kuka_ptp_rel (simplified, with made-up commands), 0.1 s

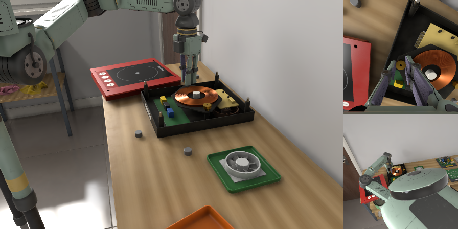R joints -29 109 89 100 71 88 -64, 685 -200 75, -1 -1 -100, -14 -99 1, 22. Torso joints 609. Base. Camera 15 -794 441, 61 62 -50, 70 -72 -3

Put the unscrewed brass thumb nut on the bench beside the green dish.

PTP_REL {A1 0.04, A2 0.03, A3 0.02, A4 -0.06, A5 0.00, A6 0.02, A7 -0.17}
GRIP(12.5)
